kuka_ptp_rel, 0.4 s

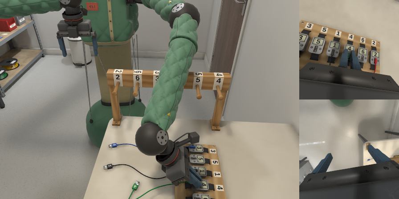R joints 93 33 -81 117 -84 98 -96, 641 -19 1037, 0 0 -100, 0 100 0, 110. L joints 93 18 -124 46 76 -81 -63, 1080 375 820, 12 64 -76, 99 -12 5, 9. Torso joints 601. Camera 1476 223 1419, -80 3 -60, 4 100 -1

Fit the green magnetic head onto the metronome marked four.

R: PTP_REL {A1 0.01, A2 0.01, A3 0.01, A4 0.07, A5 0.00, A6 0.00, A7 0.06}
L: PTP_REL {A1 0.40, A2 0.16, A3 0.12, A4 0.43, A5 -0.10, A6 -0.38, A7 0.02}
L: GRIP(19.1)
